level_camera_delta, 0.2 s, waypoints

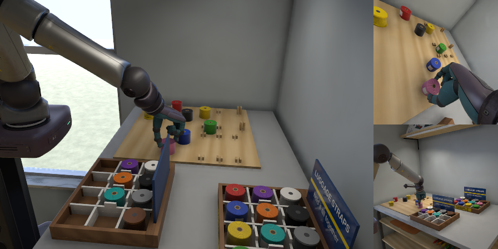R -48 407 781, 0 100 0, 76 0 65, 26, tips 15 18 124, 15 75 126, 6 44 72, -10 40 64, -21 39 58. Base. Camera 455, 1 41 91, 100 -2 0

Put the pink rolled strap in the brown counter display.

R499477497500500500485t500507499i501492499m500500497r500500497l501500498 B500499500
